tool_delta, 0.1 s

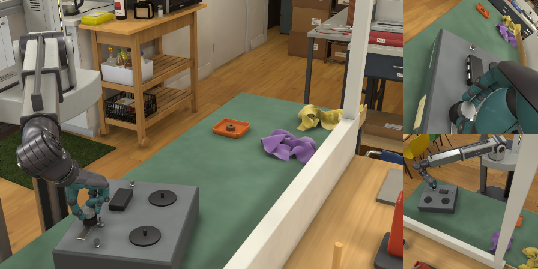R -269 653 975, 0 100 -1, 59 1 80, 23, tips 15 27 122, 24 66 123, 6 65 123, -9 32 78, -19 33 70. Base. Camera 777, 0 43 90, 100 1 0

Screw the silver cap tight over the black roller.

R500500500499501484481t501511497i499491499m500496498r500499496l501499497 B500500500
